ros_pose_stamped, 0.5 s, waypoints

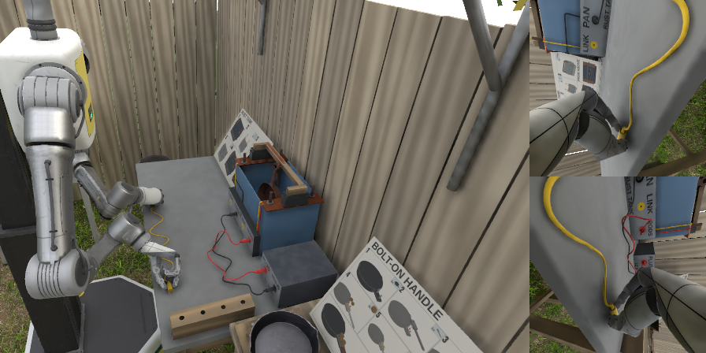R 288 -314 14, 0 -71 -70, 100 -1 0, 4, tips 16 36 134, 17 66 136, 7 48 80, -11 43 71. L 286 138 14, 0 71 -71, -100 0 0, 6, tips 16 -35 134, 16 -68 136, 7 -47 80, -11 -43 71. Base. Camera 216 -1111 918, 36 77 -52, 93 -37 9
right_pose: {position: {x: 0.2876, y: -0.3135, z: 0.0141}, orientation: {x: 0.656, y: 0.649, z: -0.273, w: 0.272}}
right_gripper: {position: 0.0041}
right_thumb: {thumb_x: 0.0162, thumb_y: 0.0362, thumb_z: 0.1344}
right_index: {index_x: 0.0166, index_y: 0.0656, index_z: 0.1361}
right_middle: {middle_x: 0.0070, middle_y: 0.0475, middle_z: 0.0798}
right_ring: {ring_x: -0.0107, ring_y: 0.0433, ring_z: 0.0709}
left_pose: {position: {x: 0.2864, y: 0.1385, z: 0.0140}, orientation: {x: -0.654, y: 0.652, z: 0.269, w: 0.272}}
left_gripper: {position: 0.0060}
left_thumb: {thumb_x: 0.0160, thumb_y: -0.0352, thumb_z: 0.1344}
left_index: {index_x: 0.0163, index_y: -0.0678, index_z: 0.1364}
left_middle: {middle_x: 0.0067, middle_y: -0.0469, middle_z: 0.0801}
left_ring: {ring_x: -0.0110, ring_y: -0.0434, ring_z: 0.0711}
base: {forward: 0.0000, left: 0.0000, turn_left: 0.000}

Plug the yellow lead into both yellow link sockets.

right_pose: {position: {x: 0.2870, y: -0.3141, z: 0.0128}, orientation: {x: 0.655, y: 0.650, z: -0.274, w: 0.270}}
right_gripper: {position: 0.0000}
right_thumb: {thumb_x: 0.0193, thumb_y: 0.0655, thumb_z: 0.1224}
right_index: {index_x: 0.0222, index_y: 0.0344, index_z: 0.1221}
right_middle: {middle_x: 0.0070, middle_y: 0.0475, middle_z: 0.0768}
right_ring: {ring_x: -0.0107, ring_y: 0.0438, ring_z: 0.0684}
left_pose: {position: {x: 0.2857, y: 0.1389, z: 0.0121}, orientation: {x: -0.654, y: 0.653, z: 0.270, w: 0.269}}
left_gripper: {position: 0.0000}
left_thumb: {thumb_x: 0.0168, thumb_y: -0.0446, thumb_z: 0.1324}
left_index: {index_x: 0.0185, index_y: -0.0519, index_z: 0.1334}
left_middle: {middle_x: 0.0065, middle_y: -0.0469, middle_z: 0.0794}
left_ring: {ring_x: -0.0110, ring_y: -0.0435, ring_z: 0.0707}
base: {forward: -0.0001, left: 0.0000, turn_left: 0.000}
